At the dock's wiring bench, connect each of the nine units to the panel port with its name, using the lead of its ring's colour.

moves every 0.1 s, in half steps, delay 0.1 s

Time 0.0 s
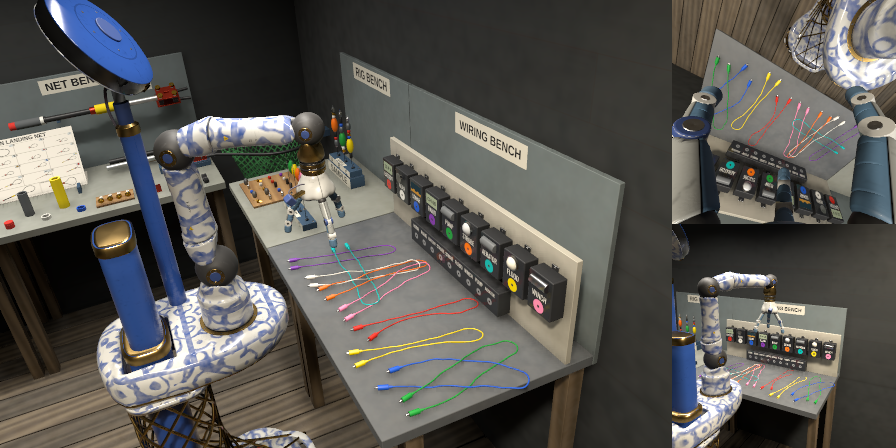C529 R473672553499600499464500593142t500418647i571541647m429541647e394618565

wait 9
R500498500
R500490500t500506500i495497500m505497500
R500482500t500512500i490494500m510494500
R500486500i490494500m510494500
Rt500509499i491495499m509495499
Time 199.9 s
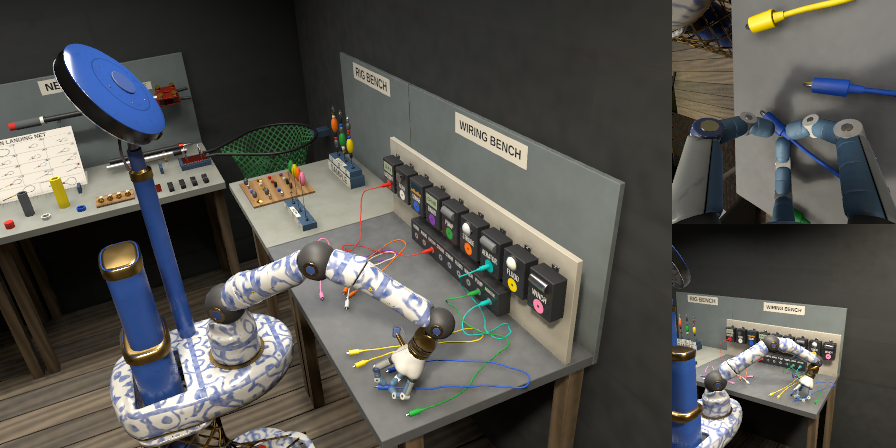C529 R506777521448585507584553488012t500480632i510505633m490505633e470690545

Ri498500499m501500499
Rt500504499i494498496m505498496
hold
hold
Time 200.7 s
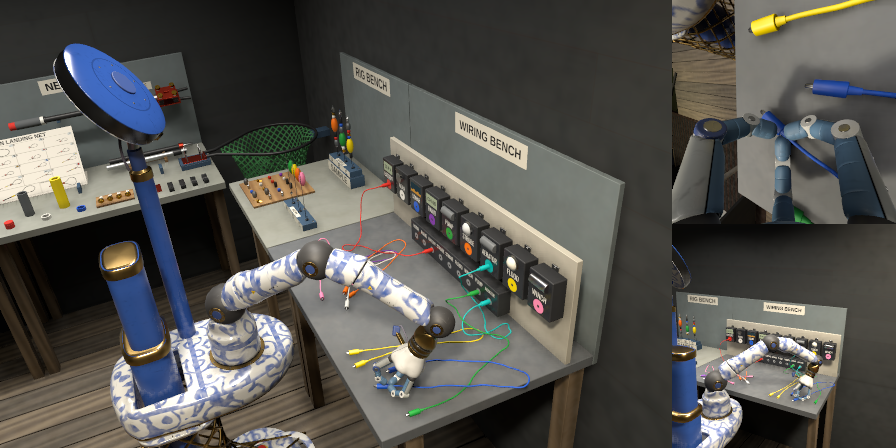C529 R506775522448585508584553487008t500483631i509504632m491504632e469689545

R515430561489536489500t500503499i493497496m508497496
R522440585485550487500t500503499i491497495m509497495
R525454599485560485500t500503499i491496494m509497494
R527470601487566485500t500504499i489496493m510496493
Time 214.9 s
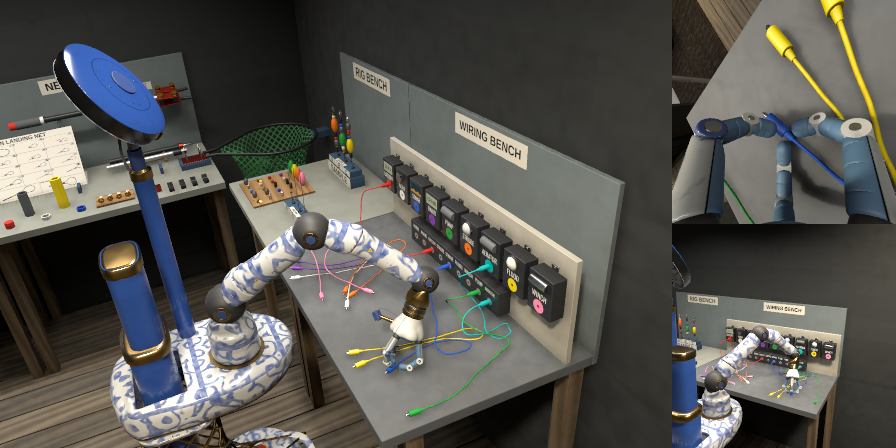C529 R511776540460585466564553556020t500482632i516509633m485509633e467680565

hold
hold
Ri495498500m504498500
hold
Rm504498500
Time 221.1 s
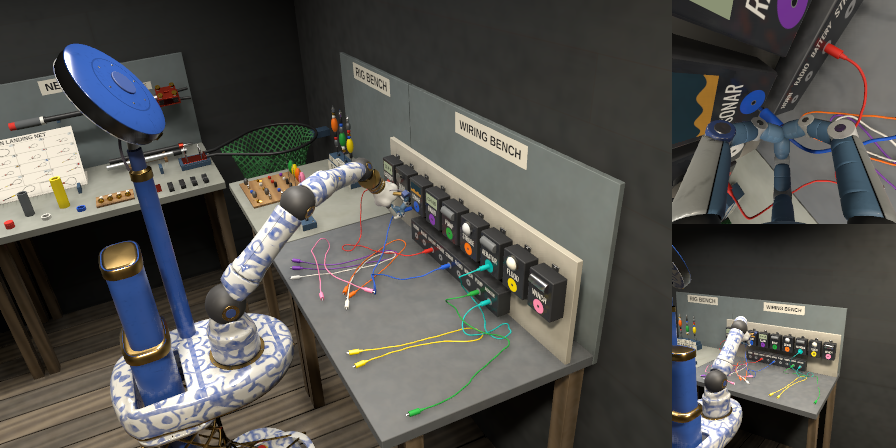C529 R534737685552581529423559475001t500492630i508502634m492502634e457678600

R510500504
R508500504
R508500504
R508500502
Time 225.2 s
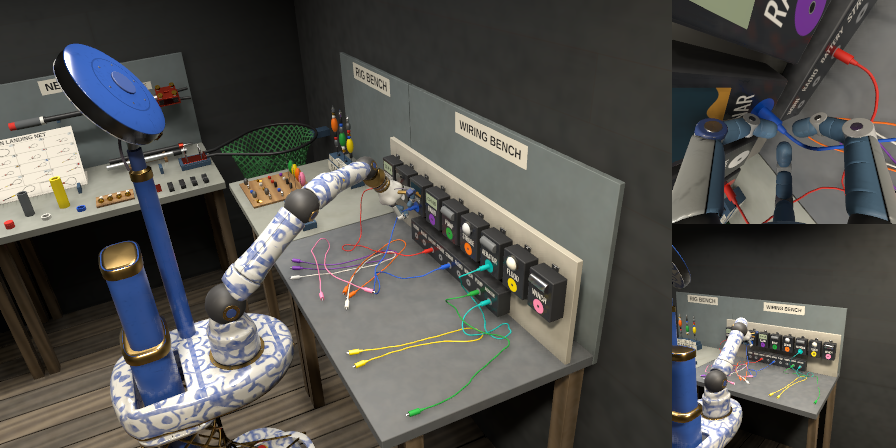C529 R538737686552580528423559475021t500483632i516510632m484510632e458681603

Ri499499500
hold
Rt500501500
R498498500
R492490496
R482480491
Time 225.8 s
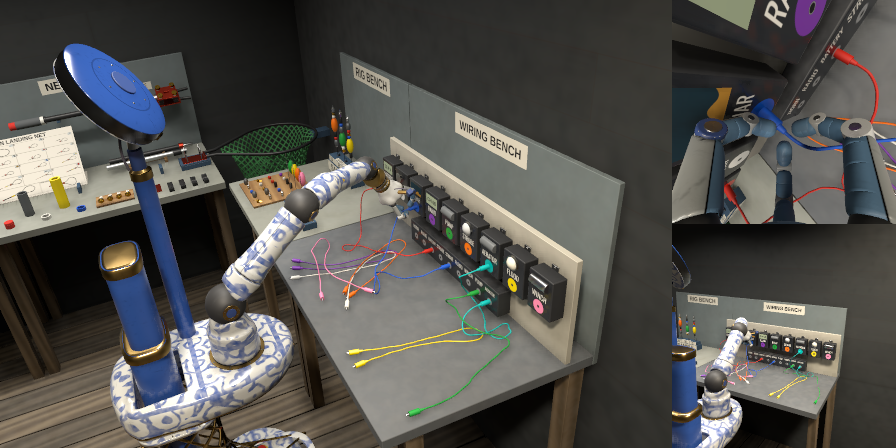C529 R538737686552580528423559475020t500482633i516509633m484509633e458680602

R463472478502504504500
R440472465502512508500
R420484452499526514500
R411502442499540522500
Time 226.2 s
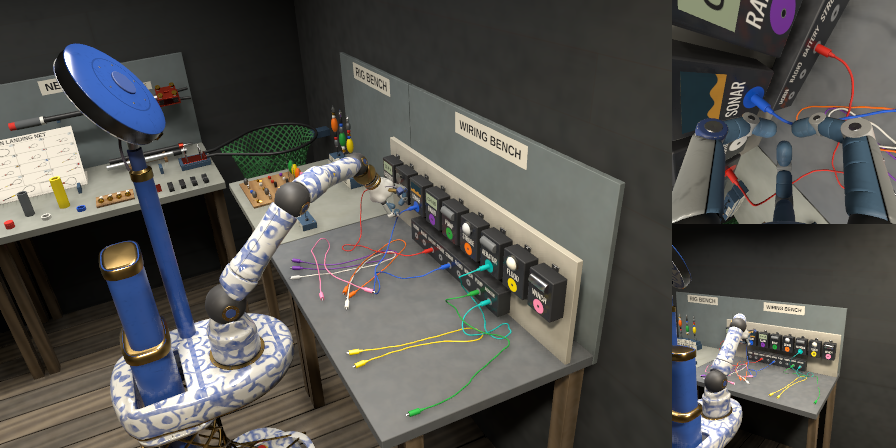C529 R526732679551583524418555483020t500482633i516509633m485509633e450670596

R409518437499552526500
R411526438499558526500
R413530442497562526500
R415532442493566524500
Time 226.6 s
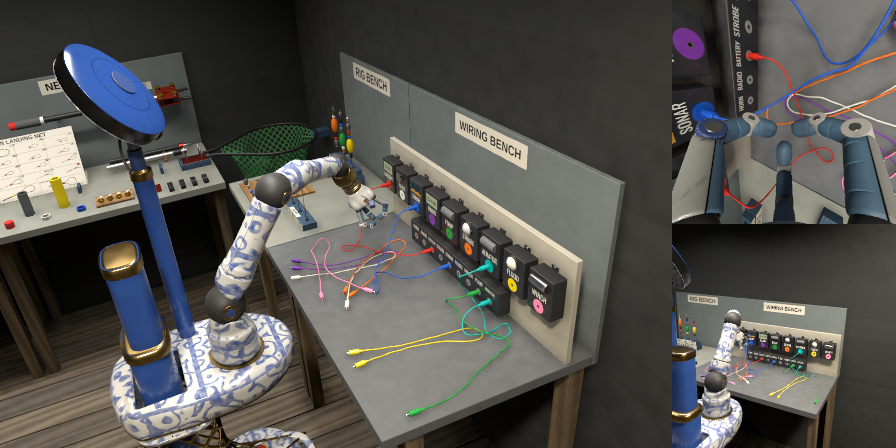C529 R507737666542591506410540519020t500482633i516509633m485509633e440662594

R417534442491568520500
R417536442489568515500
R419536442487568511500
R419538442486570507500
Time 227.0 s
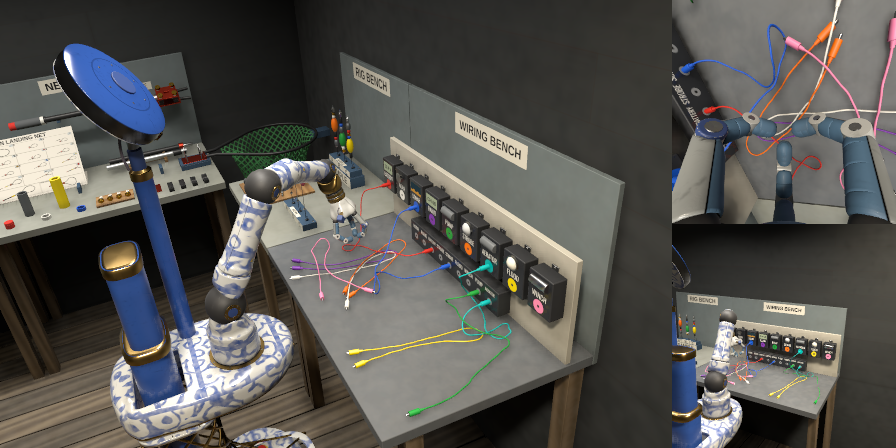C529 R489744652529594483426533559020t500482633i516509633m485509633e434660595

R419540444482568501500
R417544444480566499500
R417548442480562497500
R421552444480556495500
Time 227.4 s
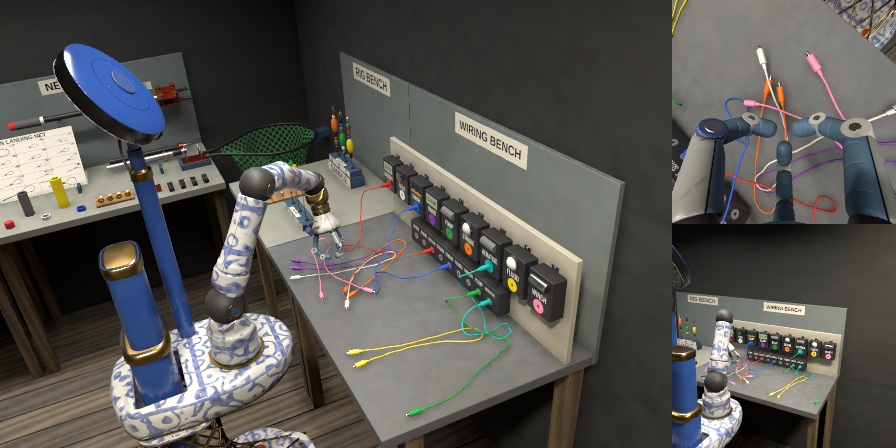C529 R473752641518591463457541580020t500482633i516509633m485509633e432660598

R434558455482546493500
R452562468486536493500
R473552483492520496500
R490534494496508500500
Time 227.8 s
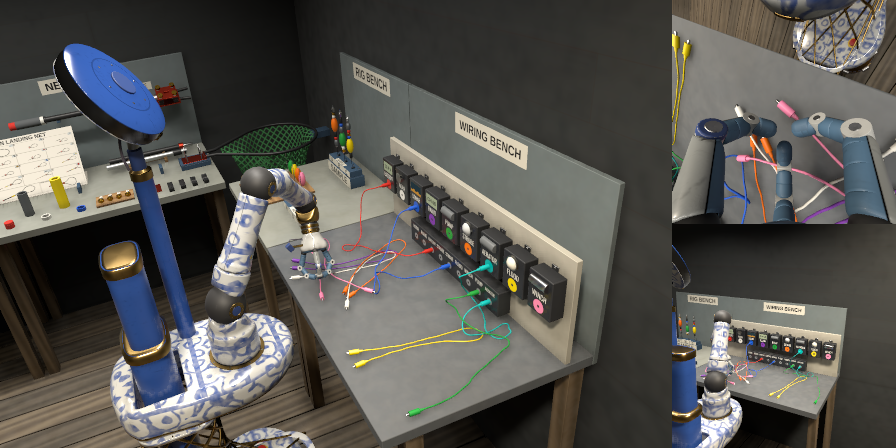C529 R460766632509585449486552584020t500482633i516509633m485509633e432662603

R498518498
hold
hold
hold
R502502496
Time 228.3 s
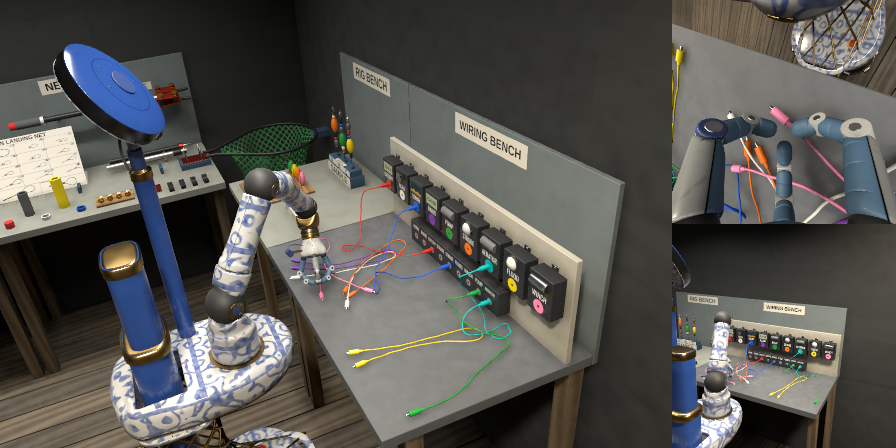C529 R460768631508585448486553584020t500482633i516509633m485509633e433663605

R504508492
R506516490
R507522488
R504524490
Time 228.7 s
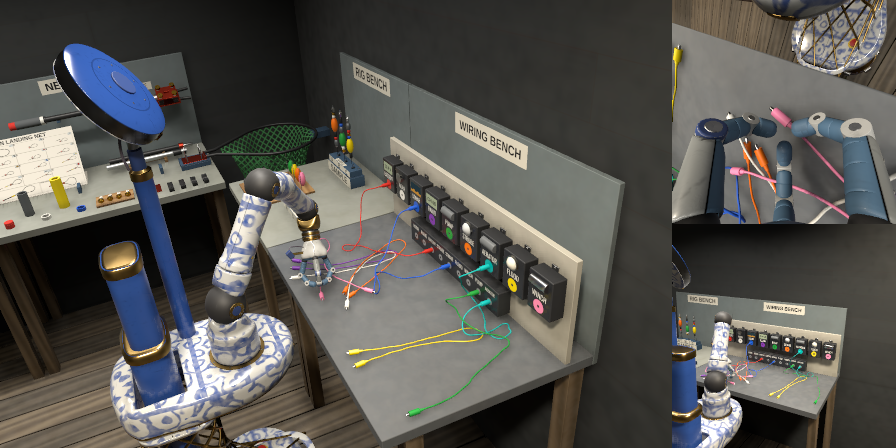C529 R460770630508585448486553584020t500482633i516509633m485509633e434664605

R502524494
R500522498
R500518500
R500512500
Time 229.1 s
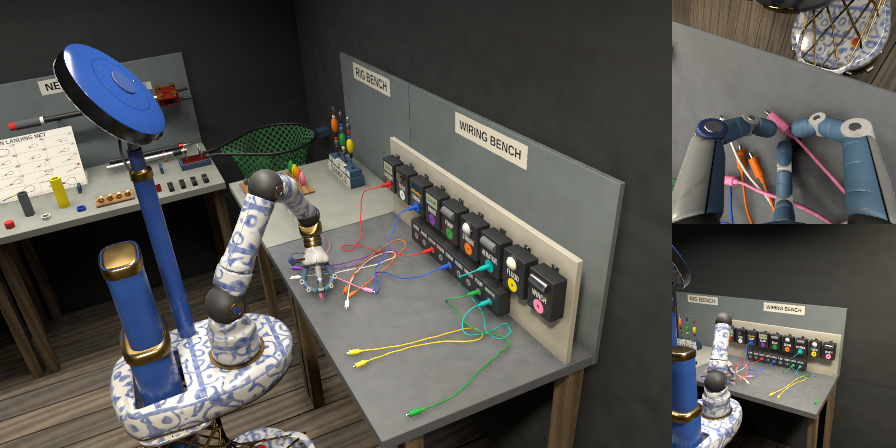C529 R461775629508585448486553584020t500482633i516509633m485509633e436666606

R500506500
hold
hold
Ri500501500
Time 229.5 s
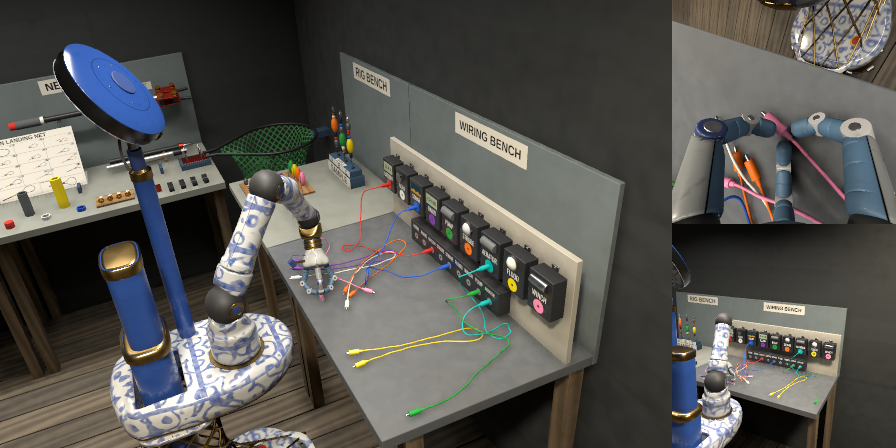C529 R461776629508585448486553584020t500482633i516508633m485509632e436666607

hold
hold
Rt500499500i498499500m502499500
Ri496498500m504498500
R500504500500500500500
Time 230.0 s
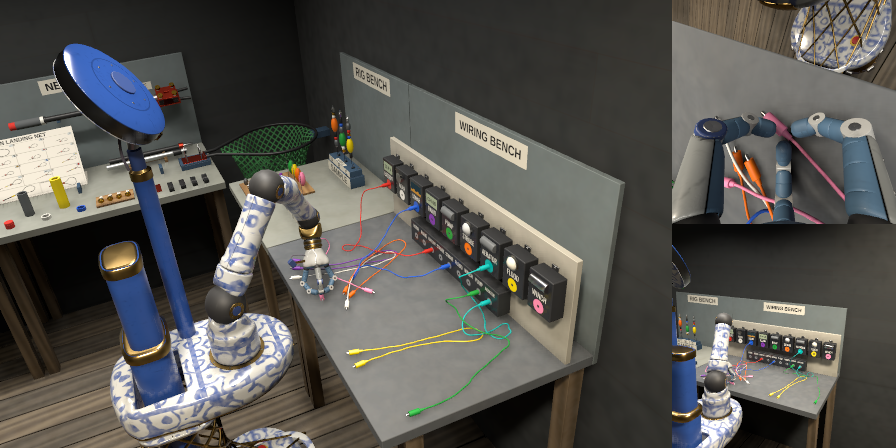C529 R461776629508585448486553584018t500481632i514508632m486508632e436666607

Ri496498500m504498500
R500502498i496498500m504498500
Ri496498500m504498500
Ri496498500m504498500
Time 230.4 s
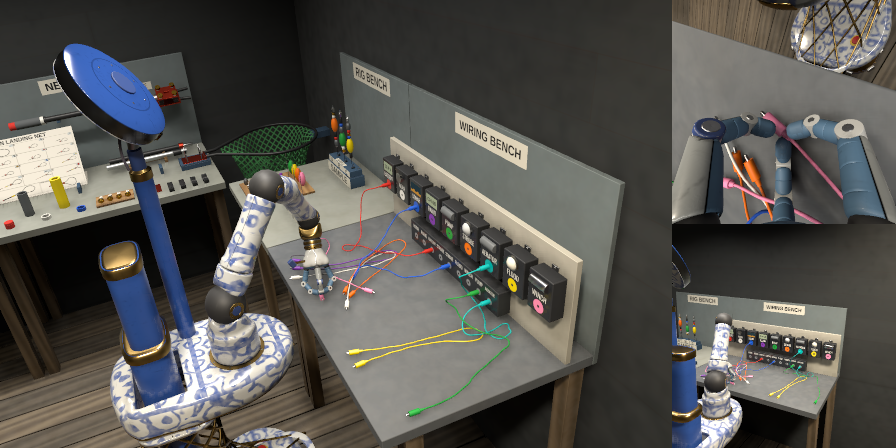C529 R461776629508585448486553584012t500481632i510505633m490505632e436666607

Ri498499500m500501500
Rt500504499i495498497m505498497
Ri495498496
hold
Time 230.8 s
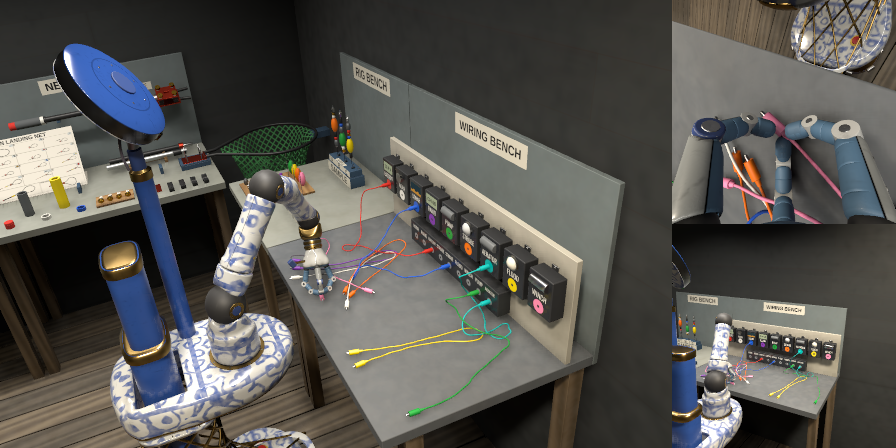C529 R461776629508585448486553584011t500482632i509505633m490505633e436666607

hold
R500490500
R502474498500498500500
R512450497502492502500t500502500i494498497m506498497
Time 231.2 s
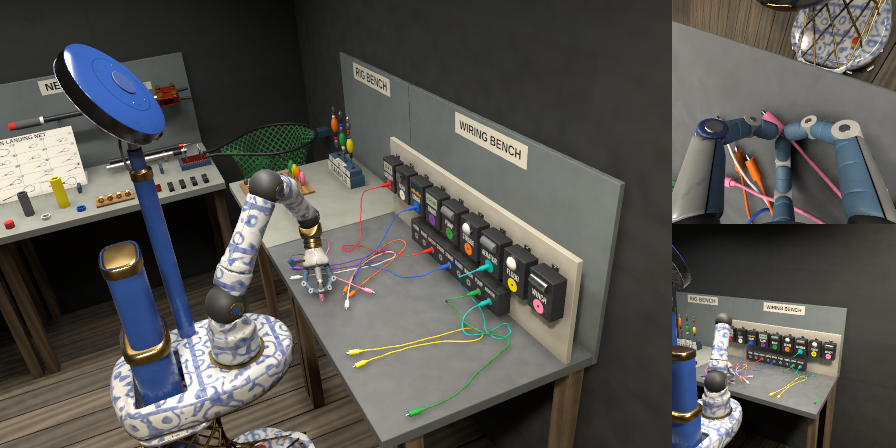C529 R461774629508585448486553584007t500485631i509504632m491504632e435665606

R526430491502482504500i494497496m507497496
R555428483502468506500t500503499i493497495m508497495
R581438476502454506500t500503499i491496495m509497495
R598454471500446506500t500504499i491496494m509496494
